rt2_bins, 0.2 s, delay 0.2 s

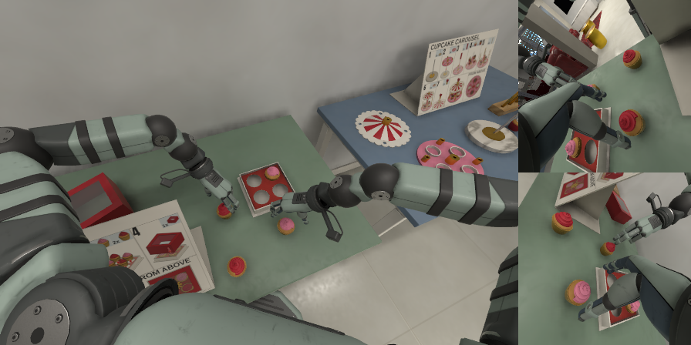R 370 -10 104, -1 0 -100, 5 100 0, 81, tips 13 -8 104, 19 86 105, 5 87 105, -9 34 55. L 370 196 103, 1 0 -100, 31 95 0, 81, tips 12 8 104, 20 -85 106, 5 -87 105, -8 -33 56. Base. Head 14 55. Camera 125 18 658, 56 14 -82, 24 -97 0

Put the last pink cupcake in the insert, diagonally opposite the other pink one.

0 128 128 115 128 126 128 33 128 131 128 128 124 128 128 125 128 128 128 128 130 130 116 128 128 128 34 128 127 128 128 133 128 128 131 128 128 128 128 128 128 128 128 128
